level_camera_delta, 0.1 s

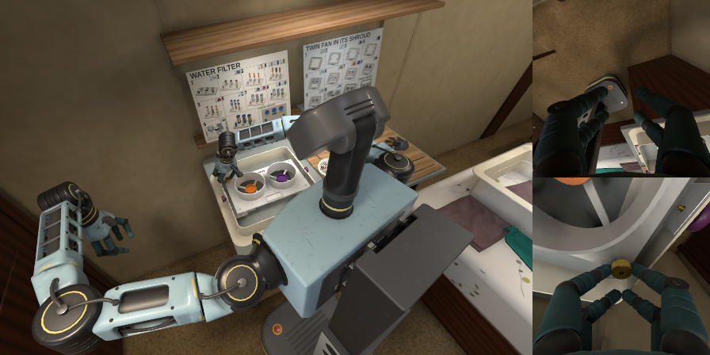R -222 754 749, -24 95 21, -68 -1 -73, 22, tips 18 -19 131, 19 19 131, -19 8 128, -19 -8 128. L -473 651 381, 18 98 2, -10 0 100, 33, tips 18 25 131, 19 -25 131, -19 -25 131, -19 25 131. Base. Camera 828, -4 72 70, 100 6 0

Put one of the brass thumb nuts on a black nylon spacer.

R501500501500509500510t500494500i500505500m500511502r500489502 L500500500500500500499i500500500m500500500r500500500 B500500500
